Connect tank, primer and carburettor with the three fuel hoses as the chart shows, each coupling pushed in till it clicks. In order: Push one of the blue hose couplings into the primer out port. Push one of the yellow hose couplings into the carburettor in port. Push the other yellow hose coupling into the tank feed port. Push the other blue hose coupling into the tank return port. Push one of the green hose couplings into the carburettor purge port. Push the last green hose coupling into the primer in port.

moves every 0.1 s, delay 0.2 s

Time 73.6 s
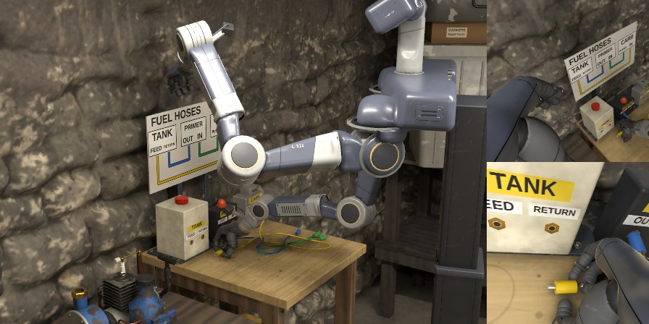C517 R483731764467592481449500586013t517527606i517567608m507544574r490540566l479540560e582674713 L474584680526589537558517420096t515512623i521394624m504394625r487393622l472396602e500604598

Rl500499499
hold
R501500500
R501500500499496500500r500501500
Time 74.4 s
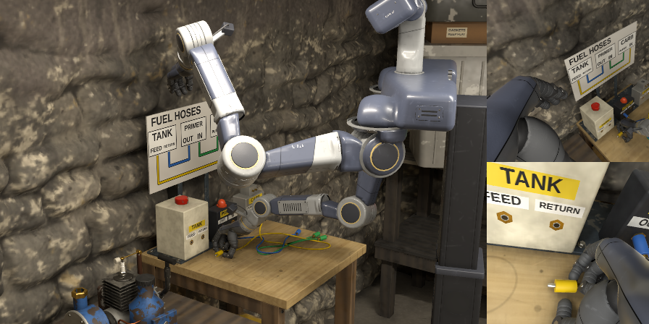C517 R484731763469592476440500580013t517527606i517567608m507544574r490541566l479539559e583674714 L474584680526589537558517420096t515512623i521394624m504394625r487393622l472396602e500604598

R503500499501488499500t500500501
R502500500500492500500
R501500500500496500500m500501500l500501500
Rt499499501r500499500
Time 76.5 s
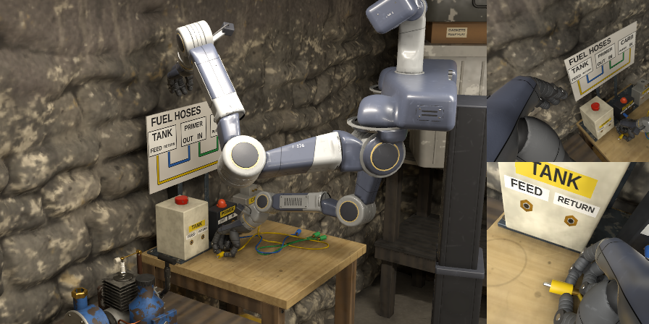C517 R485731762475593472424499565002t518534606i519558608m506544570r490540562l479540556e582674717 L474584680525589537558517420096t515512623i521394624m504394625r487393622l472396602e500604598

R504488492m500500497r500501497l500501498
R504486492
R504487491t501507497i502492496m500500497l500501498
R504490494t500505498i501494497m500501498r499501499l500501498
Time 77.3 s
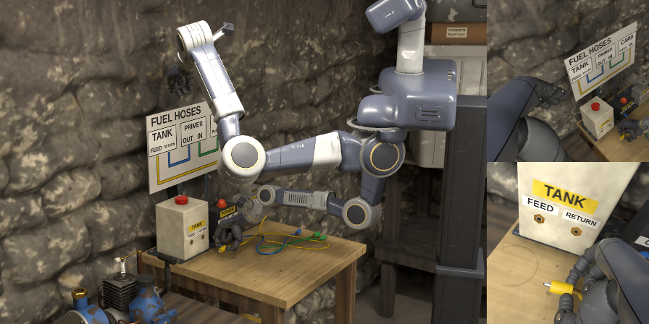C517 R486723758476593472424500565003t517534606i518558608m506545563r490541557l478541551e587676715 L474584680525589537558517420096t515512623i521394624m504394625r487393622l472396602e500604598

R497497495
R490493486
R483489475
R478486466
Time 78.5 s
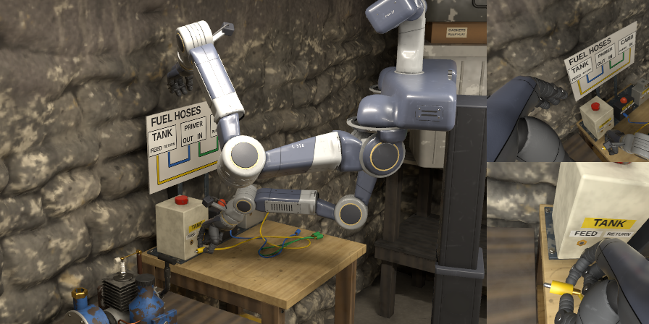C517 R471715736468592480455504589003t517534606i518558609m506545563r490543556l478542551e577672706 L474584680526589537558517420096t515512623i521394624m504394625r487393622l472396602e500604598

R499500500490530499500t502510495i502489494
R500500502489530500500t501509496i501490495
R501500505488529501500t501508496i500491495
R503501507488528502500t501507497i500493496
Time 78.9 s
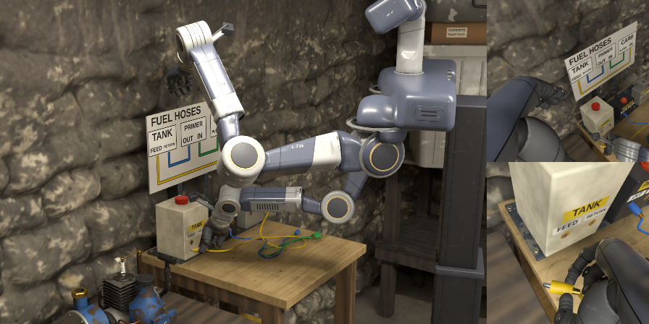C517 R469715735461591485505518598003t518534606i520558608m506545563r490543556l478542551e567667702 L474584680526589537558517420096t515512623i521394624m504394625r487393622l472396602e500604598

R504502510487528504500t501505498i501494497
R505502512486527506500
R506502513487525507500
R506502512489522507500
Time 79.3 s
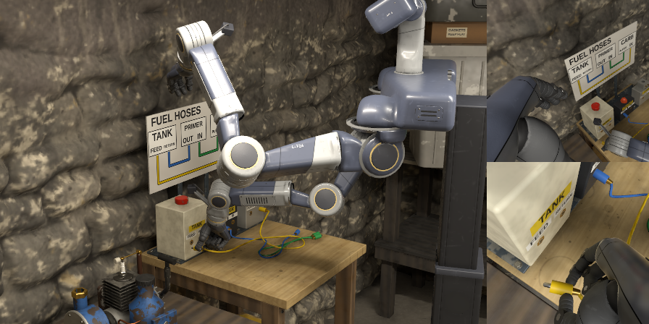C517 R469716738450586487543537583003t517534606i518558608m506545563r490543556l478542551e560661701 L474584679526589537558517420096t515512623i521394624m504394625r487393622l472396602e500604598

R505501512493515506500
R505501514496508504500
R504501511
R503500506
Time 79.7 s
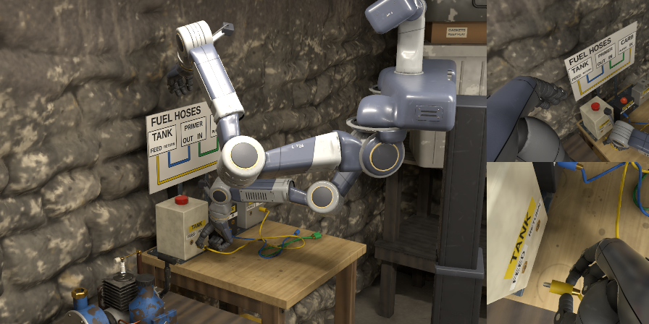C517 R470717743440579491558551563003t518534606i518558609m506545563r490543556l478542551e558661701 L474584680526589537558517420096t515512623i521394624m504394625r487393622l472396602e500604598

hold
hold
hold
R497500503500499499500
R493501506499497498500
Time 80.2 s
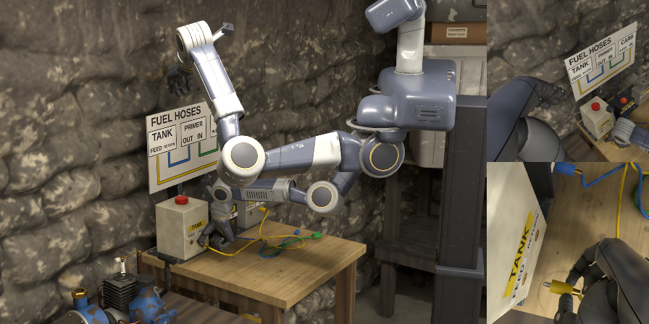C517 R471717746439578491559553561003t518534606i518558609m506545563r490543556l478542551e559661702 L474584680526589537558517420096t515512623i521394624m504394625r487393622l472396602e500604598

R492500507
R494499506
R496498504
R497499503 L502499500
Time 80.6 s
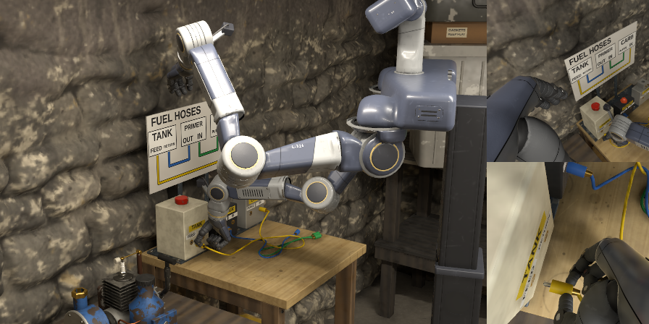C517 R468717748440580489559552562003t518534606i518558609m506545563r490543556l478542551e555659705 L474584680526589537558517420096t515512623i521394624m504394625r487393622l472396602e500604598

R497499504
R497499504
R498499502
hold
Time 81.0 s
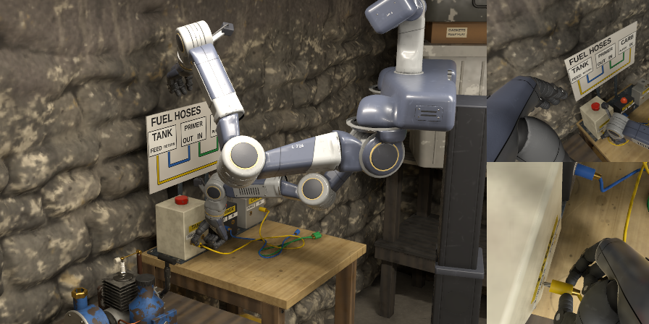C517 R466717750440580489559552562003t518534606i518558609m506545563r490543556l478542551e553657706 L474584680526589537558517420096t515512623i521394624m504394625r487393622l472396602e500604598

Rt501506497i501492496
Rt502508497i502491495
Rt502511495i503488493
R500498501t503517491i504483489m500500501r500500501l500500501
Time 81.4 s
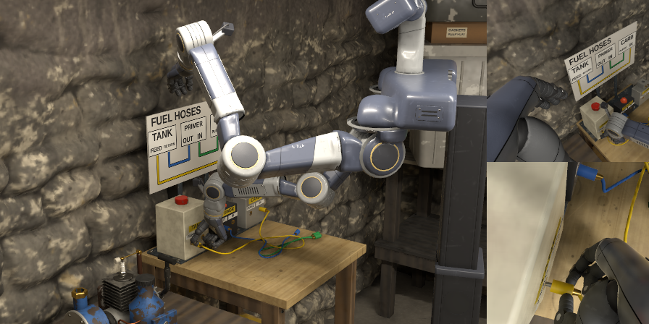C517 R466717750440580489559552562003t517534606i518558608m506545563r490543556l478542551e552656707 L474584679525589537558517420096t515512623i521394624m504394625r487393622l472396602e500604598

Rt503520488i503479486
R498497502t503520488
R497498503m500500499r500500499l500500499
R494497505
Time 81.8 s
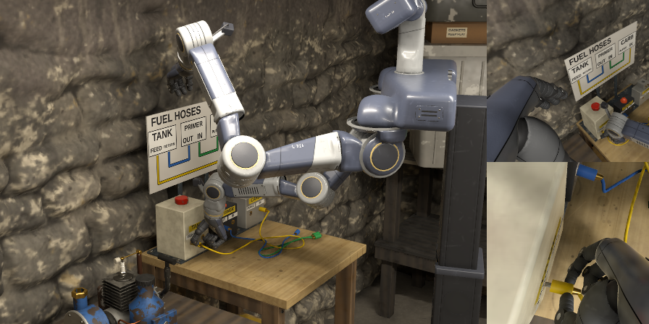C517 R466717750440580489559552562002t517534606i519557608m506545563r490543557l478542551e552656707 L474584680526589537558517420096t515512623i521394624m504394625r487393622l472396602e500604598

R491496506
R490495507
R490495507
hold
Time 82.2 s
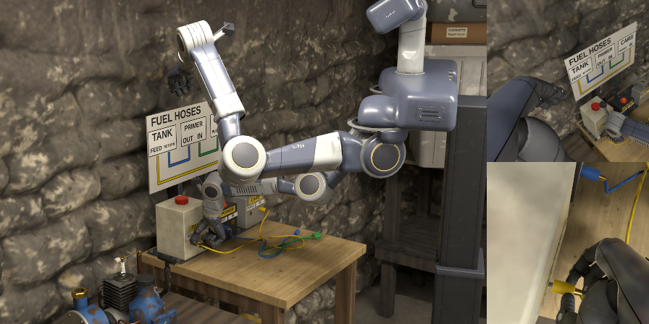C517 R465717751441580489559552562001t516535605i518558608m506545563r490543556l478542551e550655708 L474584679525589537558517420096t515512623i521394624m504394625r487393622l472396602e500604598

R492496505
hold
hold
R497496502
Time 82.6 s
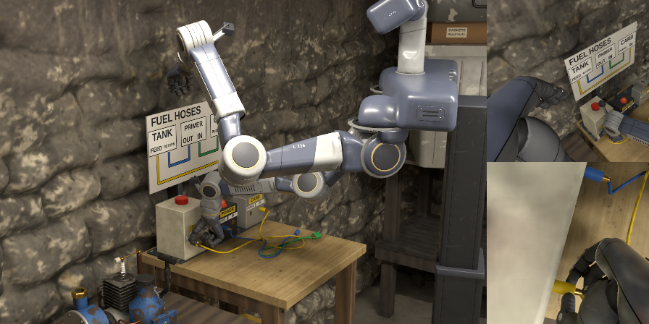C517 R464717751441580489559552561001t515535605i518558608m506545562r490543556l478542551e549653710 L474584679525589537558517420096t515512623i521394624m504394625r487393622l472396602e500604598

R500498501
R502499499
R503500498
R503500498
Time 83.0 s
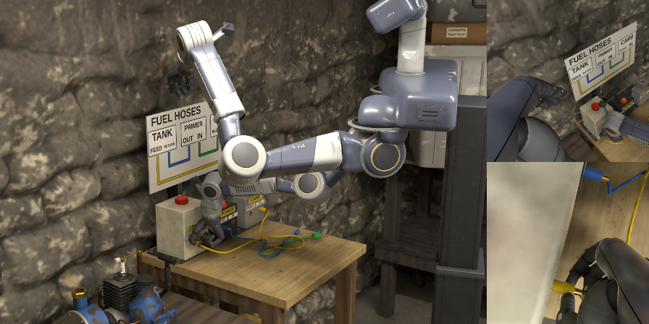C517 R464717751441580489559552562001t516535606i518558608m506545562r490543556l478542551e550654709 L474584679526589537558517420096t515512623i521394624m504394625r487393622l472396602e500604598

hold
Rt502517491i504483490
hold
Rt501514492i503486492
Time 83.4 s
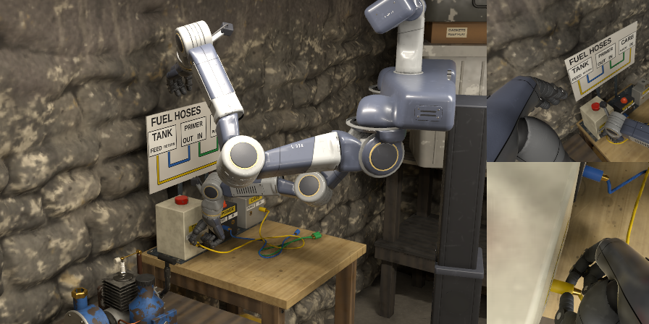C517 R464717751440579489558552562001t517535606i518557608m506545562r490543556l478542551e551655708 L474584680526589537558517420096t515512623i521394624m504394625r487393622l472396602e500604598

R502499499t501505498i501495498
R501499500t500499500i500500499
Rt500498500i500502500
Rt501496501i500502499
Rt500496501i499503500
R502498499t500493501i499508499m500499505r500498504l501498504
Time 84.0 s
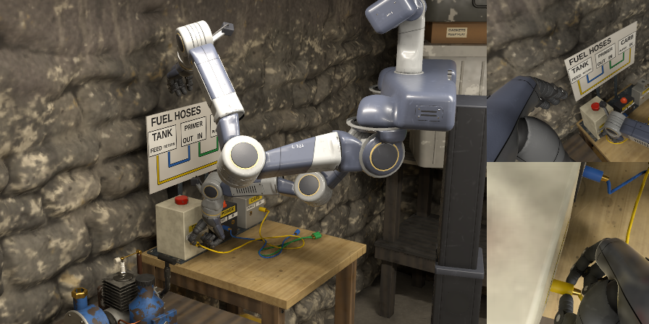C517 R464717751440579489558552562005t517532606i518560608m506545562r490543556l478542551e551655708 L474584680526589537558517420096t515512623i521394624m504394625r487393622l472396602e500604598

R506491496t500497499m500499506r500499504l500499503
R512485493501499500500i500503500m500500507r500498507l501498505
R517480492506493499500m500500506e516511484
R521478492511486498500m500500505r500500503l500500502 L502499500500500501500
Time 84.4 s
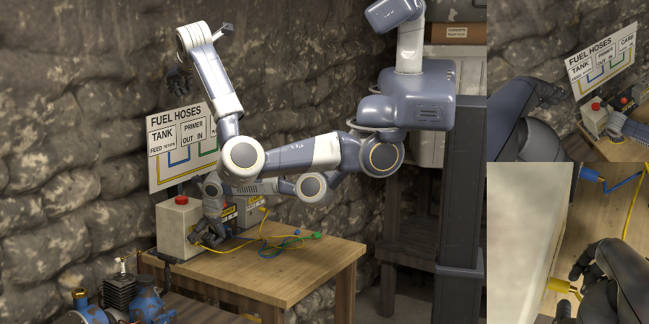C517 R465715750440579489558552562014t517527607i517568607m506544568r490541559l478540554e552656707 L474584680526589537558517420096t515512623i521394624m504394625r487393622l472396602e500604598

R526475495515480499500r500500502l500500502 L502499500
R530473497517476501500m500500502r500500502
R534470501517474502500l501499502
R536468505516473504500r500500502l501500502
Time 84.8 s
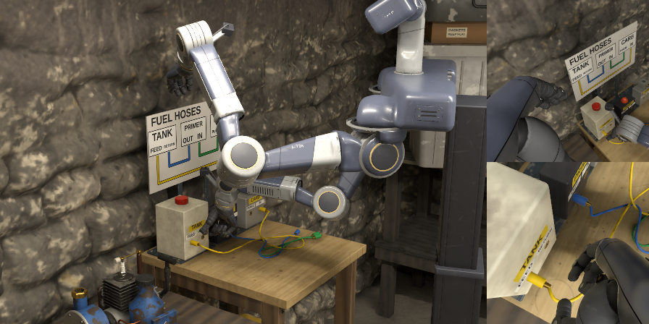C517 R474706747444582490546541579013t517527606i518567608m506544573r490541564l478540557e563663701 L474584679525589537557517420096t515512623i521394624m504394625r487393622l472396602e500604598

R537467508513472505500r500500501
R537467510511471506500
R537467512510470507500
R537467513508470506500
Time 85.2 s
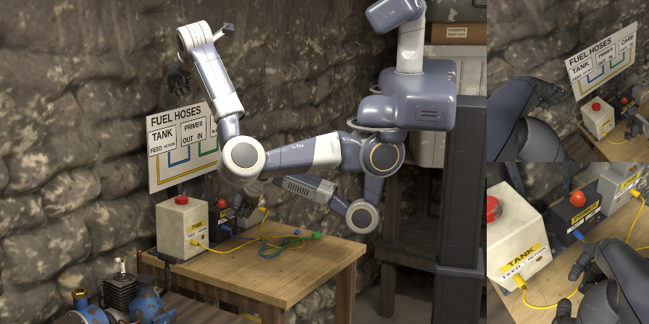C517 R490691748444582485503519598013t518527606i518567608m506544574r490540566l479539559e585674705 L474584680525589537557517420096t515512623i521394624m504394625r487393622l472396602e500604598

R535467514506470505500
R531469514505469505500
R527472512504469504500
R523474511503469504500
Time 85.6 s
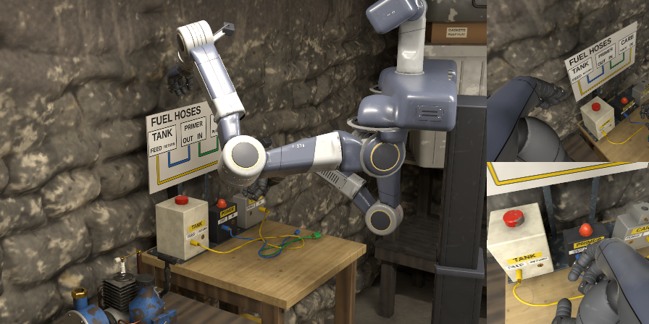C517 R504678753446580472464508593013t518527606i518567608m506544574r490540566l479539559e601678711 L474584680525589537557517420096t515512623i521394624m504394625r487393622l472396602e500604598

R516479508502472503500
R510484506501476501500
R506488504500482500500
R504491502500487500500
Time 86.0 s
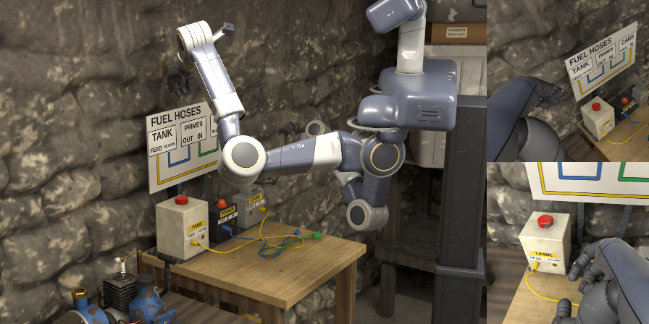C517 R515667757460579454425500566013t518527606i518567608m506544574r490540566l479539559e590676713 L474584680525589537558517420096t515512623i521394624m504394625r487393622l472396602e500604598

R503496500500493500500
hold
hold
hold
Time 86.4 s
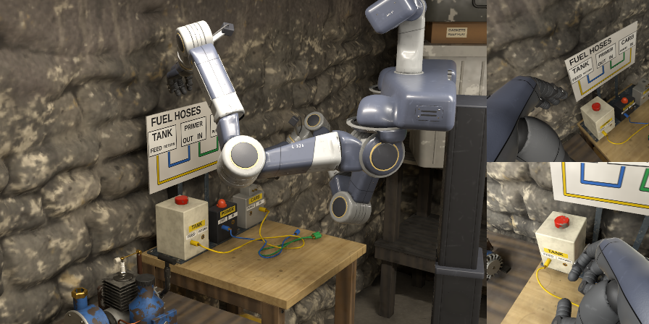C517 R516664758468579448415500553013t518527606i518567608m506544574r490540566l479539559e578673717 L474584680525589537557517420096t515512623i521394624m504394625r487393622l472396602e500604598

hold
hold
hold
R500500500
hold
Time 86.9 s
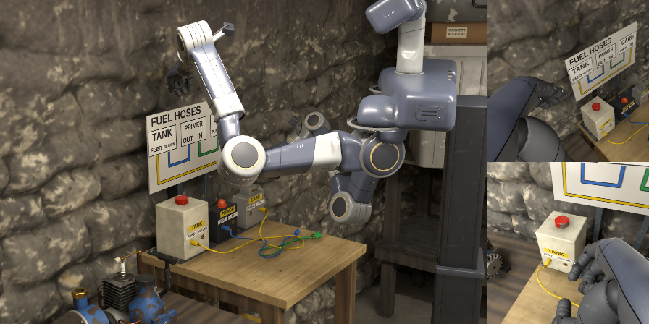C517 R516664758468579448415500553013t518527606i518567608m506544574r490540566l479539559e578673717 L474584680525589537557517420096t515512623i521394624m504394625r487393622l472396602e500604598

hold
hold
B500497496
B499489484
B497477468
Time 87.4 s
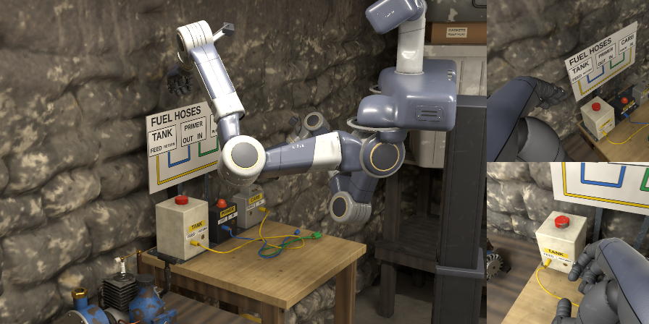C517 R516664758468579448415500553013t518527606i518567608m506544574r490540566l479539559e578673717 L474584680525589537557517420096t515512623i521394624m504394625r487393622l472396602e500604598

B495467453
B493459441
B493454434
B493453433
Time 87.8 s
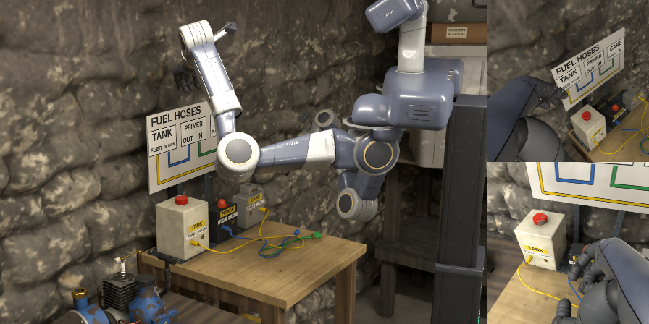C517 R525664768465580451419500558013t518527606i518567608m506544574r490540566l479539559e587673728 L477584692528589536552518417096t515512623i521394624m504394625r487393622l472396602e499604616

B493456437
B493462445
B495470458
B497481473
